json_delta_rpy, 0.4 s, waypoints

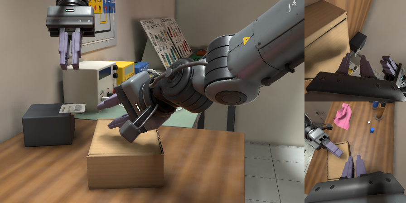R 520 82 211, -8 58 -81, 99 15 1, 12. L 430 126 117, 71 -58 -40, 48 -2 88, 32. Base. Camera 301 761 312, 7 -96 -26, -100 -7 0

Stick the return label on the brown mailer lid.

{"right": {"position": {"x": 5.0, "y": -1.2, "z": 3.2}, "rotation": {"roll": -0.2, "pitch": 0.2, "yaw": 0.0}}, "left": {"position": {"x": 25.3, "y": -55.3, "z": 5.3}, "rotation": {"roll": 7.1, "pitch": 3.4, "yaw": 15.7}, "grip": 0.38}, "base": {"forward": 0.0, "left": 0.1, "turn_left": 0.0}}
